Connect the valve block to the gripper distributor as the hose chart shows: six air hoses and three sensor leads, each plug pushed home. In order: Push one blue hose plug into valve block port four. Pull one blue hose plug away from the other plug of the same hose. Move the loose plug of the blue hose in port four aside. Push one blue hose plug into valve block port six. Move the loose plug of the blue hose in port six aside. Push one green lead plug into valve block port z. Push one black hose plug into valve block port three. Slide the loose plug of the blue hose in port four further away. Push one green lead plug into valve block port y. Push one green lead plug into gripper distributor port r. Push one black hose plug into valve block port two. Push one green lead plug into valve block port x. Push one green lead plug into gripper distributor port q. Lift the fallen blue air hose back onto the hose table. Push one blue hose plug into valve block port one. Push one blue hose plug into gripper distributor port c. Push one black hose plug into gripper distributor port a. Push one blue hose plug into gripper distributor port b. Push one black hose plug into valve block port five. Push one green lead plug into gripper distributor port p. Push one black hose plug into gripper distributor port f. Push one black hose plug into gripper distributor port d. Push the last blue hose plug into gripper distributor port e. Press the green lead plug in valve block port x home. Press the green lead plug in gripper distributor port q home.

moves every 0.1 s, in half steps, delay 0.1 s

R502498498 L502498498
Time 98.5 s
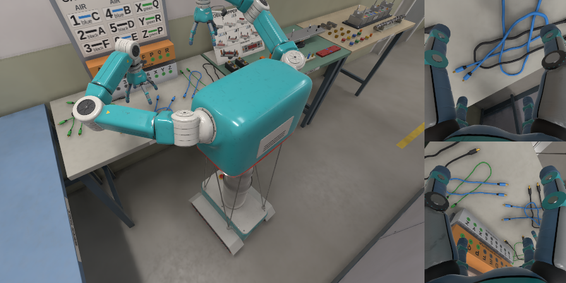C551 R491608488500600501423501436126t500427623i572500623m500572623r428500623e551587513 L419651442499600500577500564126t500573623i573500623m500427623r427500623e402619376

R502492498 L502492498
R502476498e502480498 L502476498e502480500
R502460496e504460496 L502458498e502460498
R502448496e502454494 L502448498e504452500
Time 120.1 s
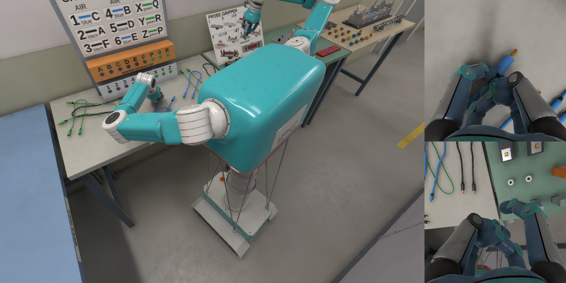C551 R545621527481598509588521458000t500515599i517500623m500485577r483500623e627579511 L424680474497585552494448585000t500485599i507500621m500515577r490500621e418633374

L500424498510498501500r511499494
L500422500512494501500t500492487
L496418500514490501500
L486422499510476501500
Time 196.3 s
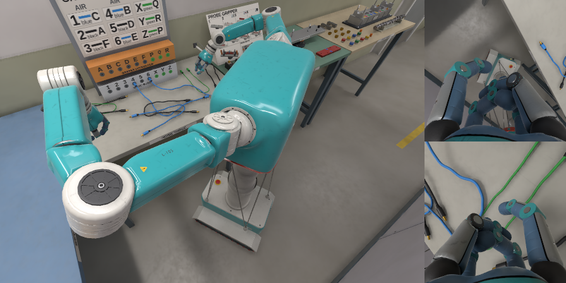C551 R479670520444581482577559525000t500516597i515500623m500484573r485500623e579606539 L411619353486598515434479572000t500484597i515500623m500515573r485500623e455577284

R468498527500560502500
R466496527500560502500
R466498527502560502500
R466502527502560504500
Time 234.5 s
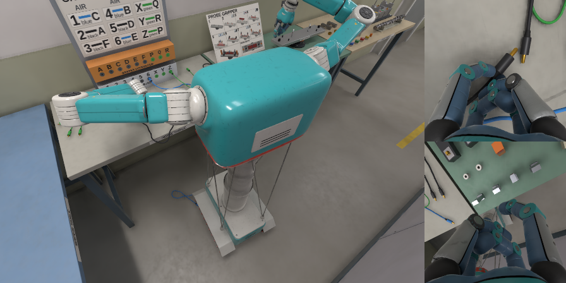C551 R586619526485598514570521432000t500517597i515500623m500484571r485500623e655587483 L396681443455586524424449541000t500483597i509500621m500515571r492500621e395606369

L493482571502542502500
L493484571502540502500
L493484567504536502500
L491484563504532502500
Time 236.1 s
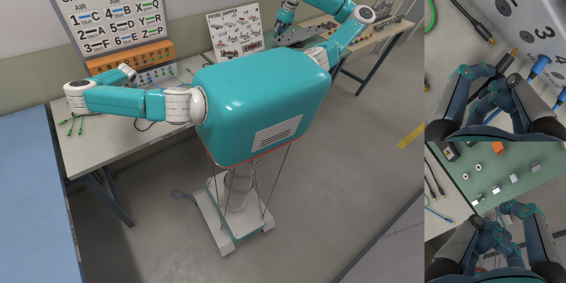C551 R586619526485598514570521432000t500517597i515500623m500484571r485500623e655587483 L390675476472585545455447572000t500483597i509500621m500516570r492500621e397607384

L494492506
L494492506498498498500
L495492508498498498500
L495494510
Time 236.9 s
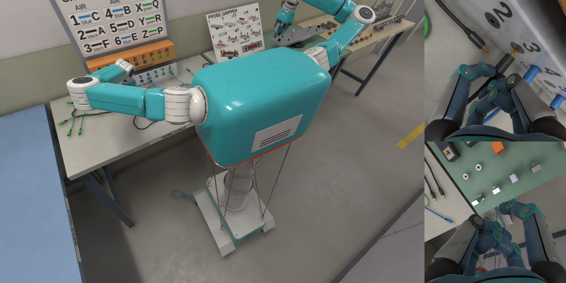C551 R586619526485598514570521432000t500517596i515500623m500484571r485500623e655587483 L388673479473586543453449573000t500483597i509500621m500515571r492500621e397607388

hold
L498496502
L498496502
hold
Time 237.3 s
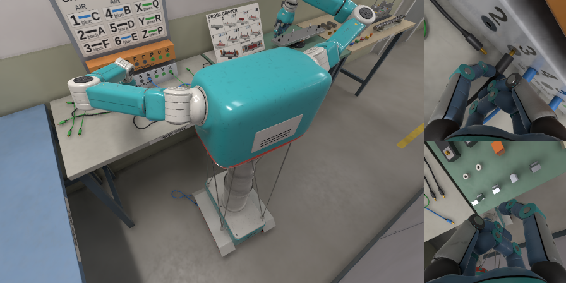C551 R586619526485598514570521432000t500517597i515500623m500484571r485500623e655587483 L388673480473586542453450573000t500483597i509500621m500516570r492500621e398607389

hold
L495496508
Rm500500507 L491498513
L491498515
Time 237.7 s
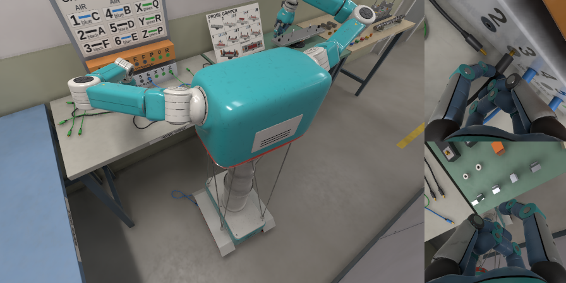C551 R586619526485598514570521432000t500517597i515500623m500484570r485500623e655587483 L387673481473586542453450573000t500483597i509500621m500515571r492500621e398608390

L489496517
L489494519
Rm500499506 L489496517
L491494513
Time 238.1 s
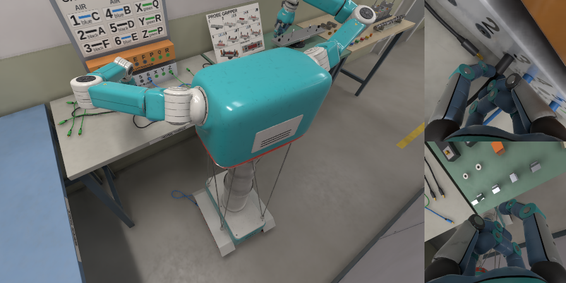C551 R586619525485598514570521432000t500517597i515500623m500484571r485500623e655587483 L386673483473587542453450573000t500483597i509500621m500516571r492500621e398608392

hold
L494494506
L498494500
L502496496
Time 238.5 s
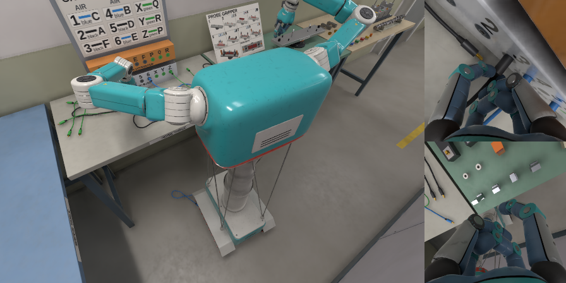C551 R586619525485598514570521432000t500517597i515500623m500484570r485500623e655587483 L386673483473587542453450573000t500483597i509500621m500516570r492500621e398608391

L504496494
hold
hold
Li501500498r499500498
Li507500500r493500500
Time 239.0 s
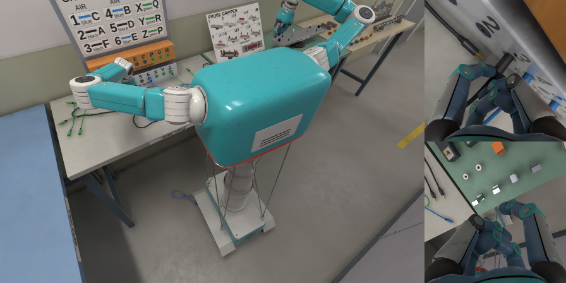C551 R586619526485598514570521432000t500517596i515500623m500484570r485500623e655587483 L386673482473586543453449573000t500483597i509500621m500515571r492500621e398608390

Lr493500500
Li507500499r493500499
Li505500501m500501506r495500501
Li501500502r498500502
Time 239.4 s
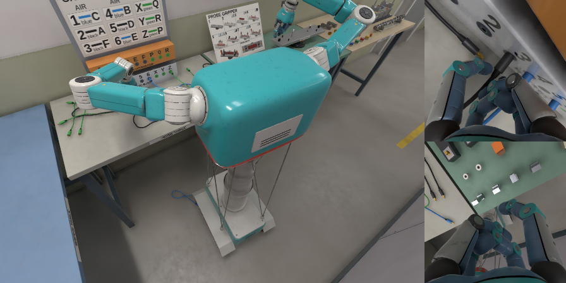C551 R586619526485598514570521432000t500517597i515500623m500484570r485500623e655587483 L387673482473586543453449573000t500483597i516500620m500516570r485500620e398608390

Li498500502r501500502
Li498500502r502500502
hold
hold
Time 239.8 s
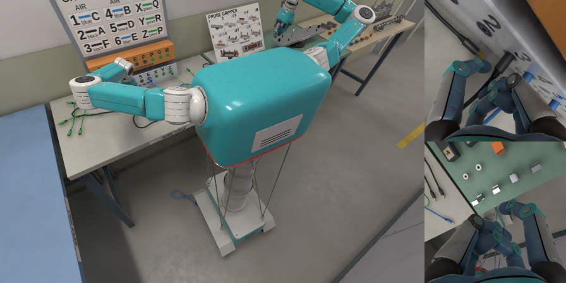C551 R586619526485598514570521432000t500517596i515500623m500484570r485500623e655587483 L387673482473586543453449573000t500483596i516500622m500516570r484500622e398608390

hold
L505486492
L513472485500504500500
L533464481500514500500
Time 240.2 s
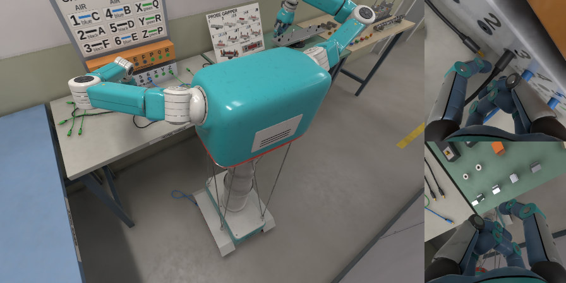C551 R586619526485598514570521432000t500517597i515500623m500484570r485500623e655587483 L388670480473586543454449573000t500483597i515500623m500516570r485500623e397606388

L559464479500528500500
Re500500500 L581474482500544500500e496476476
L595488487500554500500
L601498488498558498500
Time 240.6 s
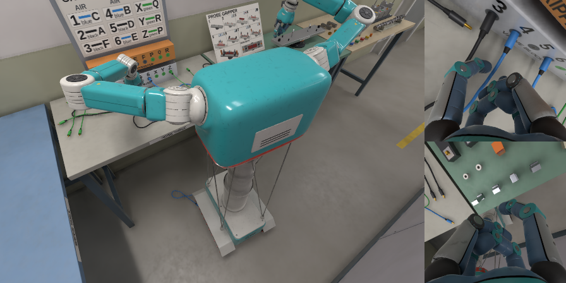C551 R586619526485598514570521432000t500517597i515500623m500484570r485500623e655587483 L405666477487586549478449583000t500483597i515500623m500516570r485500623e396602383

L602500490498560498500
L602500494500562500500
L604500494500562500500
L602500492500560498500
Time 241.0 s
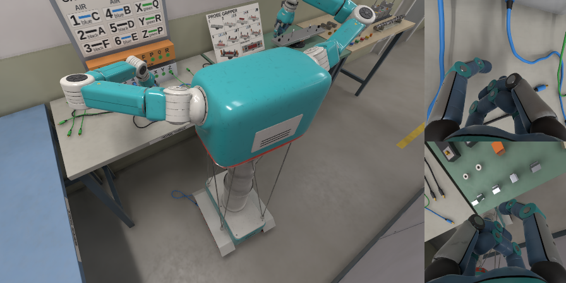C551 R586619526485598514570521432000t500517596i515500623m500484570r485500623e655587483 L425666476507587549513450586000t500483597i515500623m500516570r485500623e396602384

L602500494500560498500e506506530
L602506496500558500500e511510543
L598516498500554500500e514520547
L574536502500540498500e516528545
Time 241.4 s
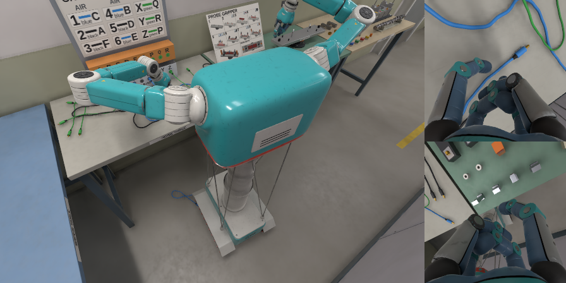C551 R586620526485598514570521432000t500517597i515500623m500484570r485500623e655587483 L450669475530587540552450569000t500483597i515500623m500516570r485500623e399605394

L547548506500524500500e515532537
L525544506500510500500
L510532503
L504514502
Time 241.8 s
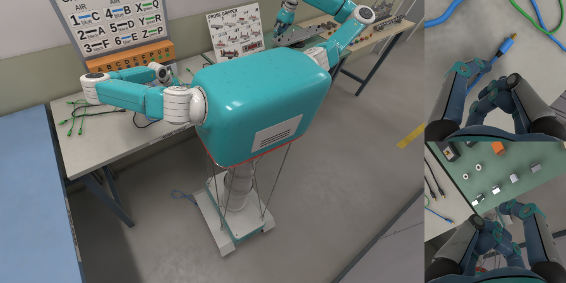C551 R586619526485598514570521432000t500517596i515500623m500484570r485500623e655587483 L457677477534587536559450563000t500483596i515500623m500516570r485500623e401611399

hold
hold
hold
L502500502
L507504508
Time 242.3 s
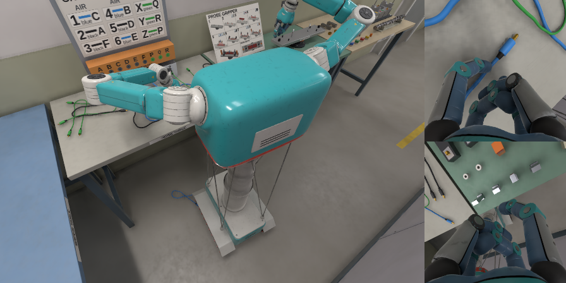C551 R586619526485598514570521432000t500517597i515500623m500484570r485500623e655587483 L457679477534587536559450563000t500483597i515500623m500516570r485500623e402612400

L509508511
L511510511502502500500
L513512511
L511512511
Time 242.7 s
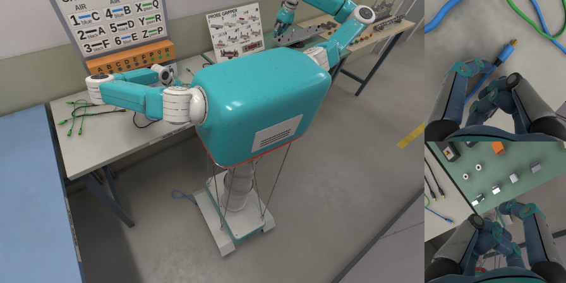C551 R586619526485598514570521432000t500517596i515500623m500484570r485500623e655587483 L459682480535586536560450563000t500483596i515500623m500516570r485500623e403615403

L509514509
L507516508
L504514506
L504510504
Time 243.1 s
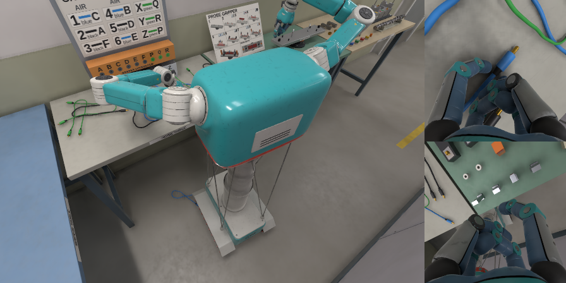C551 R586619526485598514570521432000t500517596i515500623m500484570r485500623e655587483 L461685482535586536560450563000t500483597i515500623m500516570r485500623e405617405

L502508500
Li501500501r499500501
Li502500502r498500502
Lr497500502
Li493500500r507500500
Li490500497r511500496
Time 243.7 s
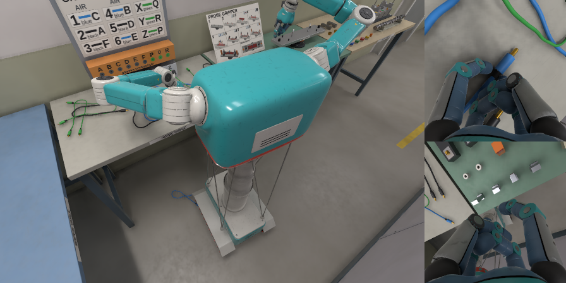C551 R586619526485598514570521432000t500517596i515500623m500484570r485500623e655587483 L461685482535586537560449562000t500483596i513500623m500516570r487500623e405617406

hold
Li497500499r504500498
Li500499501r501499500
Li501499501r501499500
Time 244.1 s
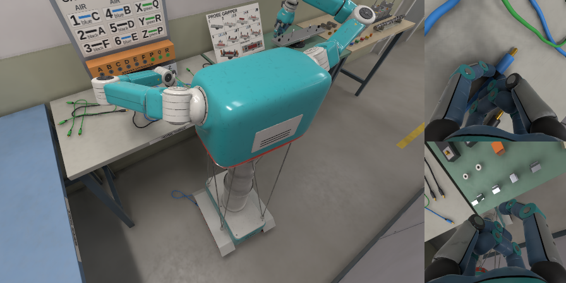C551 R586619526485598514570521432000t500517596i515500623m500484570r485500623e655587483 L461685483535586537560449562000t500483597i509500622m500516570r491500622e405617406

Li502499501r500499500
Li503499502r499499501
Li505499502r498499501
Li506499503r497499502
Li507498503r496499502
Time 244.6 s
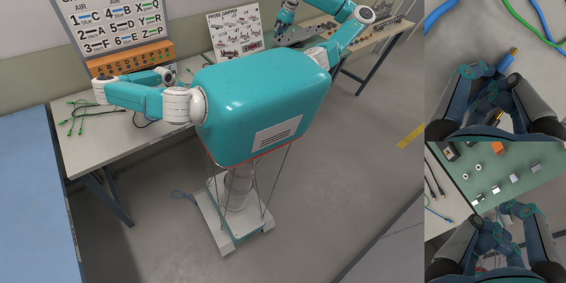C551 R586619526485598514570521432000t500517597i515500623m500484570r485500623e655587483 L461685482535586537560449562000t500483597i510500622m500516570r491500622e405617406

Li508498504r494499503
Li509498504r493498503
Li510498504r492498503
Li486500491r514500491
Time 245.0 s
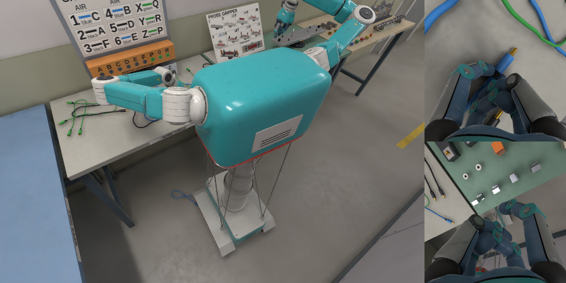C551 R586619526485598514570521432000t500517596i515500623m500484570r485500623e655587483 L461685482535586537560449562000t500483597i510500622m500516570r490500622e405617406

Li485500491r515500491
Lr514500492
L500504496i489500493r512500493
Li489500494
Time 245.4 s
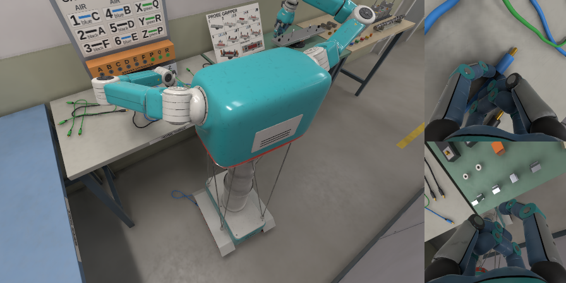C551 R586619526485598514570521432000t500517597i515500623m500484570r485500623e655587483 L461685482535586537560449562000t500483597i509500621m500516570r492500621e405618406

Lr511500494
hold
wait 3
L500496496
L504490494498502502500
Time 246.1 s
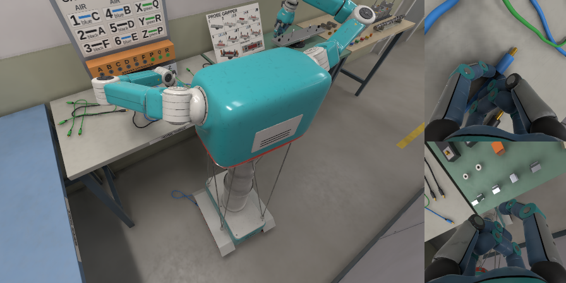C551 R586619526485598514570521432000t500517596i515500623m500484570r485500623e655587483 L461685482535586537560450562000t500483597i509500621m500516570r492500621e405617406

L517492483500512500500
L532496469500524500500
L539500457500528500500
L540500453500526500500
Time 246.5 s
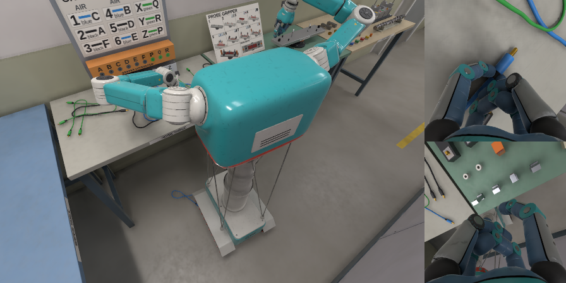C551 R586619526485598514570521432000t500517597i515500623m500484570r485500623e655587483 L467685476539587531568450553000t500483597i509500621m500516570r492500621e405617405

L540500449500524500500
L538498449500524498500
L534498449498522498500
L530498452498520500500e498494498
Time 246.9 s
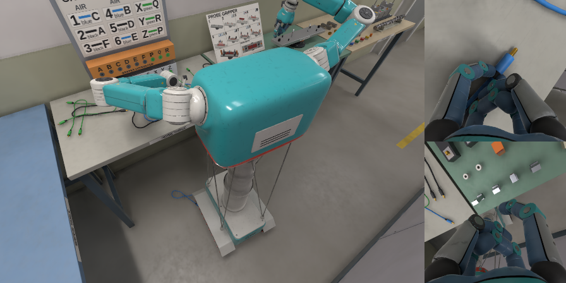C551 R586619526485598514570521432000t500517596i515500623m500484570r485500623e655587483 L476685465545586523576450541000t500483596i509500621m500516570r492500621e404618404

L527498454500518500500
L523498456500516500500
L519498456500516500500
L517498459500514500500
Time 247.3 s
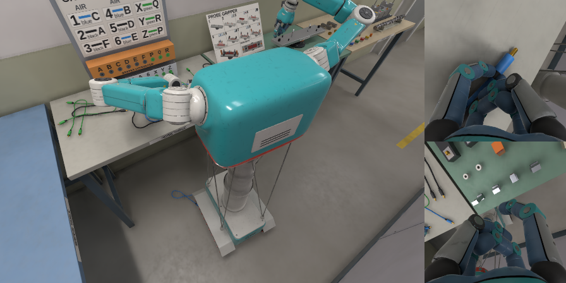C551 R586619526485598514570521432000t500517596i515500623m500484570r485500623e655587483 L480685457547587518581450532000t500483597i509500621m500516570r492500621e404617403

L513498467500510500500
L508498477500508500500
L505498490
hold
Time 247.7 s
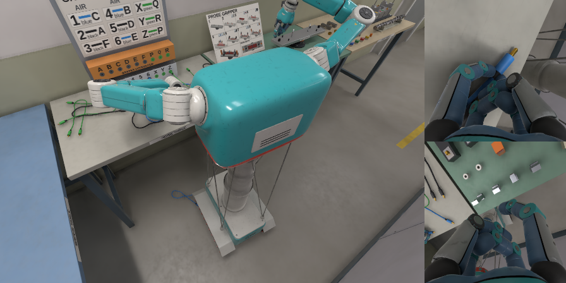C551 R586619526485598514570521432000t500517596i515500623m500484570r485500623e655587483 L483685451548587514583450525000t500483597i509500621m500516570r492500621e403617401

hold
hold
Li503500499r497500499
Li507500500r493500500
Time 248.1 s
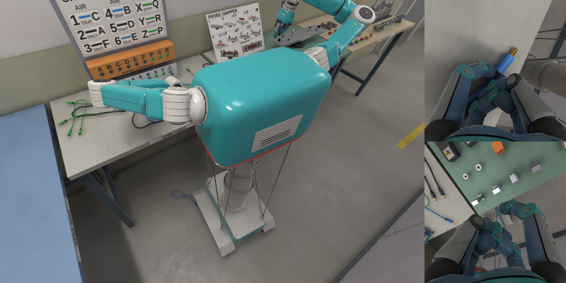C551 R586619526485598514570521432000t500517596i515500623m500484570r485500623e655587483 L483685451548587514583450525000t500483596i509500621m500516570r491500621e403617401

Lr493500500
Li507500499r493500499
Li504500500r496500500
Li501500501r499500501
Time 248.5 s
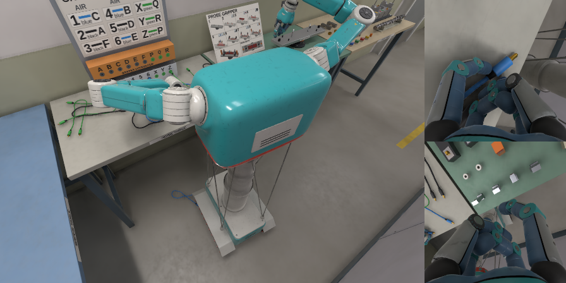C551 R586619526485598514570521432000t500517597i515500623m500484570r485500623e655587483 L483685451548587514583450525000t500483597i516500620m500516570r485500620e403617401

Li499500502r501500502
Li498500502r502500502
L500498498i495500501r501500501
Li494500501r501500502
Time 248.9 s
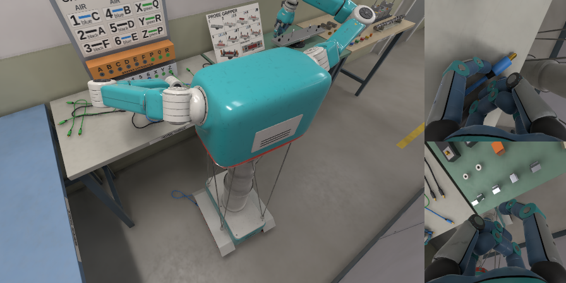C551 R586619526485598514570521432000t500517596i515500623m500484570r485500623e655587483 L483685451548587514583450525000t500483597i515500622m500516570r485500622e403617401

Li494500501
Li497500501
Li501500500
Li506500500r499500500
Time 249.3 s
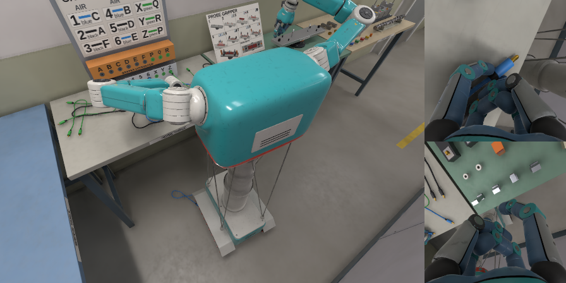C551 R586619526485598514570521432000t500517596i515500623m500484570r485500623e655587483 L483685451548586514583450525000t500483596i511500623m500516570r486500624e403617401

Li507500500r498500499
L498496498r497500498
L492484497i506500500
L477468494500496500500i504500500r499500500
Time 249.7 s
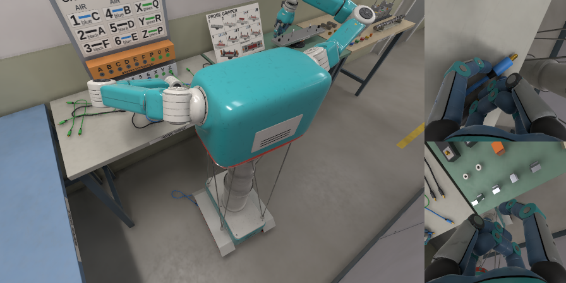C551 R586619526485598514570521432000t500517596i515500623m500484570r485500623e655587483 L482684450548587514583450525000t500483597i517500623m500516570r484500622e403616401

L457456491500486500500i499500500r501500501
L451458490500482498500i497500500
L471476492500488498500r501500501
L494492496i498500500
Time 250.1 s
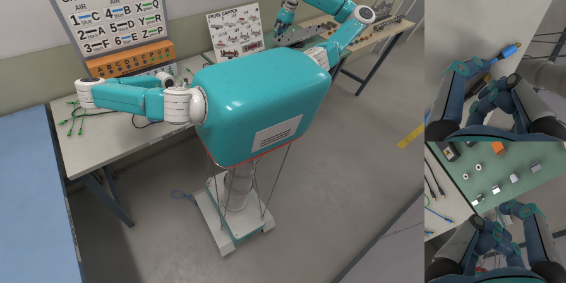C551 R586619526485598514570521432000t500517596i515500623m500484570r485500623e655587483 L474677449547586519580449533000t500483596i517500623m500516570r484500623e399611393

hold
L492494499500494500500
L458482495502474500500
L423470492502454498500
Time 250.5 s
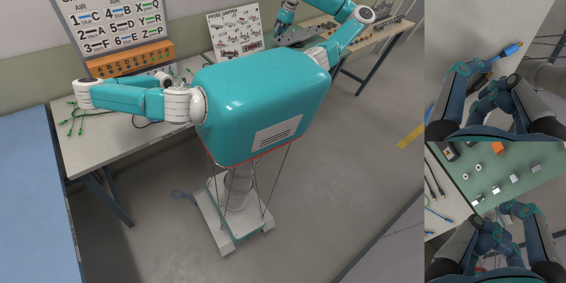C551 R586620526485598514570521432000t500517597i515500623m500484570r485500623e655587483 L470675449545586523576449540000t500483597i515500623m500516570r484500623e397608388

Rm500500507 L407472487502446498500
L405482487502442498500
L403490489504442498500
L401492490504442498500
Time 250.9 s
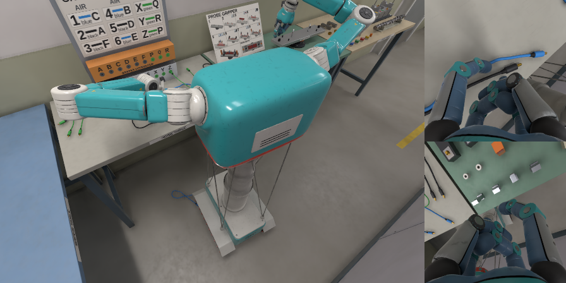C551 R586619526485598514570521432000t500517596i515500623m500484570r485500623e655587483 L449671447533585542552447567000t500483597i515500623m500516570r484500623e395601367

L401494488502442498500
L403496487502442500500
L401498490502442500500
L401498490504442500500
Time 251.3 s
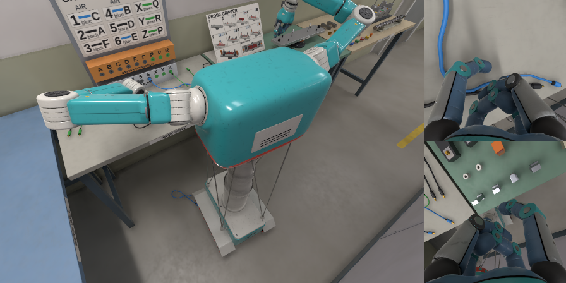C551 R586619526485598514570521432000t500517596i515500623m500484570r485500623e655587483 L429670444515584553522445581000t500483596i515500623m500516570r484500623e397597357

L401496490504442500500e508482473
L403496491504442500500e507488485
L403496491502440502500e503494490
L403498491502440502500
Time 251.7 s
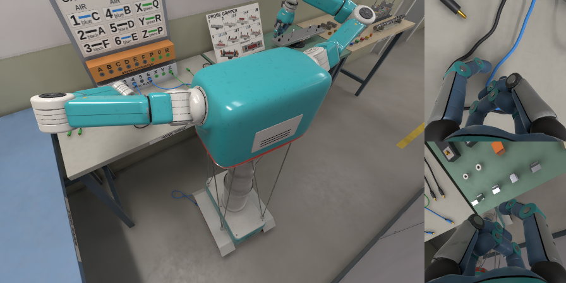C551 R586620526485598514570521432000t500517596i515500623m500484570r485500623e655587483 L404670442487582556481443580000t500483597i515500623m500516570r484500623e398593350

L401496492504442502500
L403496491502442502500
L403496493502442502500
L403498495502442502500
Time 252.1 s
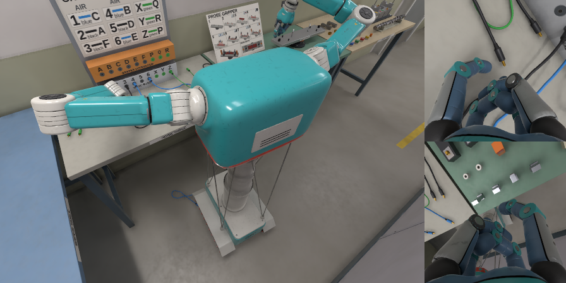C551 R586619526485598514570521432000t500517596i515500623m500484570r485500623e655587483 L382669440463580547450441563000t500483596i515500623m500516570r484500623e398595351

L401498494502440504500
L401496494500440504500e491522537
L403496495500442504500e491522545
L401496496500442504500
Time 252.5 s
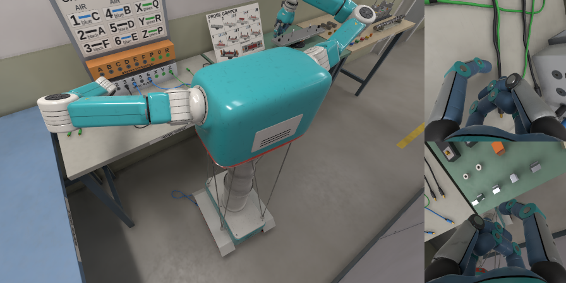C551 R586619526485598514570521432000t500517597i515500623m500484569r485500623e655587483 L360669439445579527429439534000t500483597i515500623m500516570r484500623e396599359

L401496496500442504500
L399496496500444504500
L401502496500444506500
L407514495500450506500
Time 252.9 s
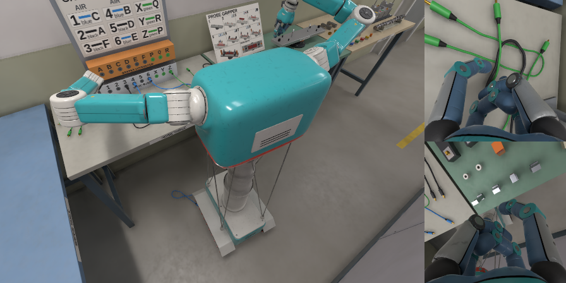C551 R586619526485598514570521432000t500517596i515500623m500484570r485500623e655587483 L340669437437578504422437505000t500483597i515500623m500516569r484500623e395605368

L429532495500466504500
L452542496498482502500
L474538496
L488526497
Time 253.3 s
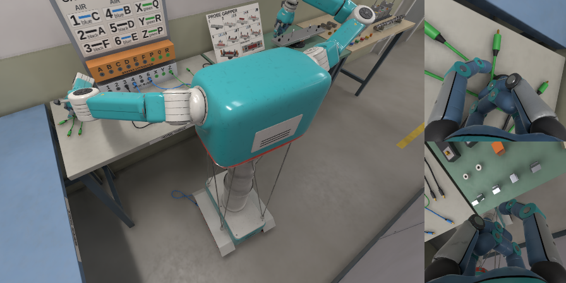C551 R586619526485598514570521432000t500517596i515500623m500484570r485500623e655587483 L326677436437577489424436488000t500483596i515500623m500516570r484500623e397614383

L496512498
hold
L500498498
hold
hold
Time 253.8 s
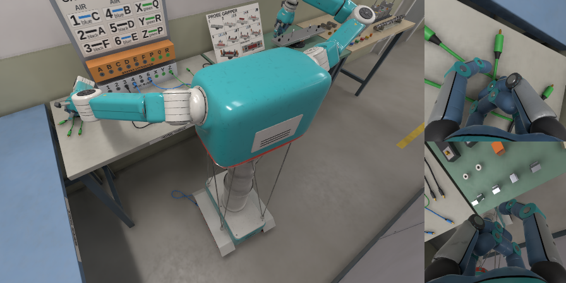C551 R586619526485598514570521432000t500517596i515500623m500484570r485500623e655587483 L325680436436576489424436488000t500483597i515500623m500516569r484500623e398617385

hold
L496498496
L490502495
L485504493502502500500
L483506491502504500500
